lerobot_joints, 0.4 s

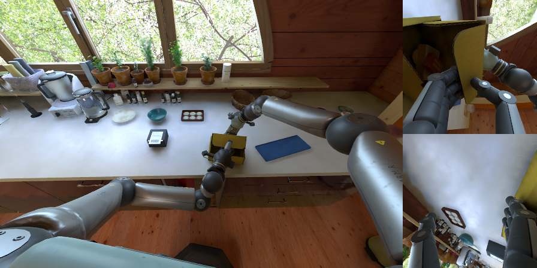R joints 90 16 -111 57 -36 8 -47, 789 -54 103, 44 37 -82, -88 1 -47, 126, tips 0 -76 145, 23 75 147, 0 74 147, -23 73 147. L joints 39 19 -91 102 64 -40 -166, 599 -54 146, 96 -27 -11, 8 -15 99, 0, tips 0 10 140, 23 -7 144, 0 -7 146, -23 -7 147. Torso joints 713. Base. Head 9 45. Camera 135 12 665, 70 11 -71, 16 -99 0
{"right_j1.pos": 89.5, "right_j2.pos": 16.3, "right_j3.pos": -111.1, "right_j4.pos": 56.6, "right_j5.pos": -36.0, "right_j6.pos": 7.9, "right_j7.pos": -46.8, "right_grip.pos": 100, "right_thumb_x.pos": 0.0, "right_thumb_y.pos": -75.6, "right_thumb_z.pos": 144.9, "right_index_x.pos": 23.0, "right_index_y.pos": 74.5, "right_index_z.pos": 146.6, "right_middle_x.pos": 0.0, "right_middle_y.pos": 74.1, "right_middle_z.pos": 146.7, "right_ring_x.pos": -23.0, "right_ring_y.pos": 73.1, "right_ring_z.pos": 147.3, "left_j1.pos": 38.5, "left_j2.pos": 19.0, "left_j3.pos": -91.0, "left_j4.pos": 102.5, "left_j5.pos": 64.2, "left_j6.pos": -40.2, "left_j7.pos": -165.9, "left_grip.pos": 0, "left_thumb_x.pos": 0.0, "left_thumb_y.pos": 9.7, "left_thumb_z.pos": 139.5, "left_index_x.pos": 23.0, "left_index_y.pos": -6.9, "left_index_z.pos": 144.2, "left_middle_x.pos": 0.0, "left_middle_y.pos": -6.6, "left_middle_z.pos": 146.4, "left_ring_x.pos": -23.0, "left_ring_y.pos": -7.4, "left_ring_z.pos": 147.5, "t1.pos": 713.1, "forward.pos": 0.0, "left.pos": 0.0, "turn_left.pos": 0.0, "pan.pos": 9.0, "tilt.pos": 44.8}

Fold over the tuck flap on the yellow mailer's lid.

{"right_j1.pos": 89.8, "right_j2.pos": 16.8, "right_j3.pos": -111.0, "right_j4.pos": 57.5, "right_j5.pos": -36.1, "right_j6.pos": 7.8, "right_j7.pos": -46.9, "right_grip.pos": 100, "right_thumb_x.pos": 0.0, "right_thumb_y.pos": -75.9, "right_thumb_z.pos": 144.4, "right_index_x.pos": 23.0, "right_index_y.pos": 76.0, "right_index_z.pos": 146.0, "right_middle_x.pos": 0.0, "right_middle_y.pos": 75.8, "right_middle_z.pos": 145.9, "right_ring_x.pos": -23.0, "right_ring_y.pos": 81.9, "right_ring_z.pos": 142.9, "left_j1.pos": 38.1, "left_j2.pos": 19.4, "left_j3.pos": -89.8, "left_j4.pos": 102.9, "left_j5.pos": 62.2, "left_j6.pos": -43.7, "left_j7.pos": -164.3, "left_grip.pos": 8, "left_thumb_x.pos": 0.0, "left_thumb_y.pos": 17.9, "left_thumb_z.pos": 142.1, "left_index_x.pos": 23.0, "left_index_y.pos": -15.2, "left_index_z.pos": 145.1, "left_middle_x.pos": 0.0, "left_middle_y.pos": -15.1, "left_middle_z.pos": 145.9, "left_ring_x.pos": -23.0, "left_ring_y.pos": -14.0, "left_ring_z.pos": 146.3, "t1.pos": 712.8, "forward.pos": 0.1, "left.pos": -0.1, "turn_left.pos": 0.0, "pan.pos": 9.0, "tilt.pos": 44.8}
